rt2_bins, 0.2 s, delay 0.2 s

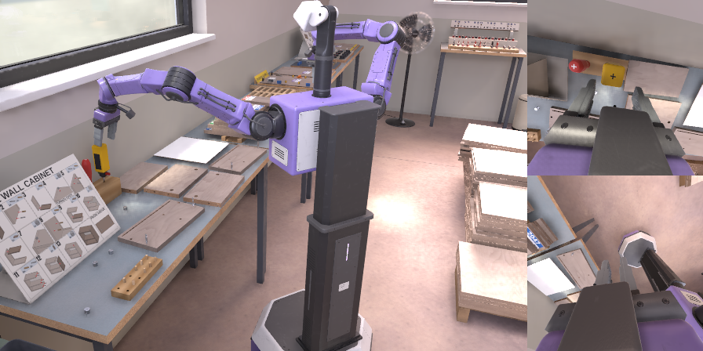R 460 -278 1170, 0 0 -100, -85 -53 0, 19. L 464 675 1049, 19 17 -97, 66 -75 0, 68. Base. Camera -1250 957 1663, 79 -44 -42, -48 -87 1

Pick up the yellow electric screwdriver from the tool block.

0 128 128 128 128 128 128 204 128 128 128 128 128 128 72 128 128 128
